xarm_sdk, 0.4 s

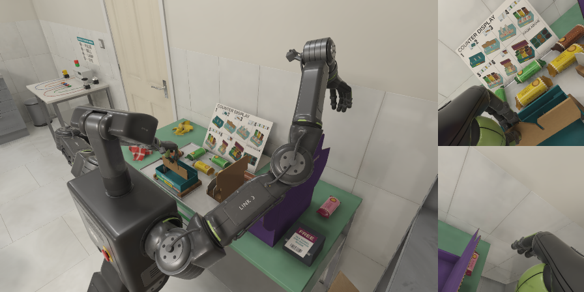R 601 -259 1381, 0 0 -100, 98 -19 0, 96, tips 15 -12 123, 21 106 124, 4 106 125, -13 107 122, -28 104 102. L 439 376 976, 15 3 -99, -99 -1 -15, 0, tips 16 -39 124, 24 -53 126, 6 -53 126, -10 -43 56, -22 -42 51. Base. Camera -154 -540 1732, 60 60 -54, 69 -72 -2
right.set_servo_cartesian([600.9, -258.6, 1381.2, 179.9, -0.1, 79.0])
right.set_gripper_position(850)
right.move_thumb(15.0, -12.0, 123.1)
right.move_index(21.1, 105.6, 124.2)
right.move_middle(3.9, 106.3, 125.3)
right.move_ring(-12.5, 106.7, 121.6)
right.move_little(-28.2, 104.4, 102.2)
left.set_servo_cartesian([439.5, 376.3, 975.9, -171.4, 1.7, -89.3])
left.set_gripper_position(0)
left.move_thumb(15.6, -39.0, 123.8)
left.move_index(24.3, -52.6, 125.9)
left.move_middle(5.7, -53.0, 125.7)
left.move_ring(-10.4, -43.1, 55.7)
left.move_little(-21.9, -41.7, 51.2)
base.move(0.0, 0.0, 0.0)

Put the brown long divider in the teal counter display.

right.set_servo_cartesian([601.0, -258.4, 1381.2, 179.9, -0.1, 79.0])
left.set_servo_cartesian([439.2, 376.3, 947.7, -171.3, 1.9, -89.4])
left.move_thumb(17.3, -48.7, 120.3)
left.move_index(22.4, -47.5, 124.0)
left.move_middle(5.5, -49.6, 124.3)
left.move_ring(-10.6, -43.4, 55.5)
left.move_little(-21.4, -41.6, 51.2)
base.move(0.0, -0.1, 0.0)
